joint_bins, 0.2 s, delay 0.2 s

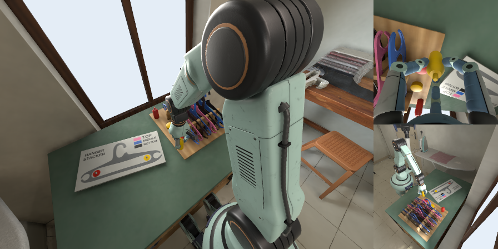R joints 7 11 122 3 36 -81, 368 -43 93, 1 0 -100, 30 95 1, 30, tips 0 -24 146, 20 11 146, -20 12 146. Torso joints 182. Base. Camera 40 163 668, 52 -40 -75, -61 -80 0

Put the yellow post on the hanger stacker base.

112 132 118 125 135 68 28 128 128 128 128 128 128 128 128 128 128 128 128 128
